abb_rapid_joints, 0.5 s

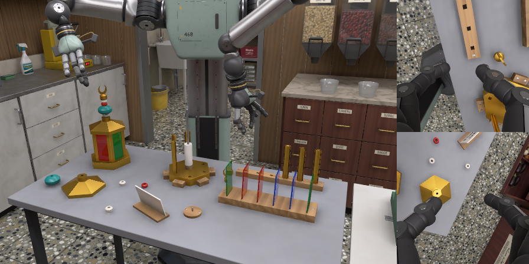R joints 129 75 -118 109 -71 20 111, 521 -360 1243, 26 35 -90, 91 22 35, 53, tips 0 -36 145, 23 103 129, 0 35 147, -23 103 129. L joints 108 21 -131 129 -66 -7 -23, 375 184 1036, 5 22 -97, 82 -56 -9, 32, tips 0 26 145, 23 -102 129, 0 -24 146, -23 -102 129. Torso joints 912. Base. Camera 1613 141 1489, -93 -10 -36, -10 99 -2
T_ROB_R: MoveAbsJ [129.1,75.5,-118.3,109.2,-70.9,20.4,111.2], vmax, fine, tool0;
T_ROB_R: g_MoveTo 52.9;
T_ROB_R: Set_thumb [0.0,-36.0,144.8];
T_ROB_R: Set_index [23.0,102.6,129.3];
T_ROB_R: Set_middle [0.0,34.6,146.7];
T_ROB_R: Set_ring [-23.0,102.6,129.3];
T_ROB_L: MoveAbsJ [108.3,20.6,-131.0,129.4,-65.9,-7.1,-23.0], vmax, fine, tool0;
T_ROB_L: g_MoveTo 31.8;
T_ROB_L: Set_thumb [0.0,25.6,144.8];
T_ROB_L: Set_index [23.0,-102.0,129.5];
T_ROB_L: Set_middle [0.0,-23.8,146.3];
T_ROB_L: Set_ring [-23.0,-102.3,129.0];
Set_torso [911.6];
Set_base [0.0,0.0,0.0];

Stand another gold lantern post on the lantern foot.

T_ROB_R: MoveAbsJ [129.1,75.5,-118.3,109.1,-70.9,20.4,111.0], vmax, fine, tool0;
T_ROB_R: g_MoveTo 53.3;
T_ROB_R: Set_thumb [0.0,-36.4,144.8];
T_ROB_R: Set_index [23.0,102.3,129.4];
T_ROB_R: Set_middle [0.0,34.2,146.7];
T_ROB_R: Set_ring [-23.0,102.3,129.4];
T_ROB_L: MoveAbsJ [105.3,46.7,-131.8,122.7,-68.6,-16.2,-62.3], vmax, fine, tool0;
T_ROB_L: g_MoveTo 32.1;
T_ROB_L: Set_thumb [0.0,25.4,144.7];
T_ROB_L: Set_index [23.0,-102.3,129.0];
T_ROB_L: Set_middle [0.0,-23.5,146.7];
T_ROB_L: Set_ring [-23.0,-101.9,129.5];
Set_base [-0.1,0.0,0.0];
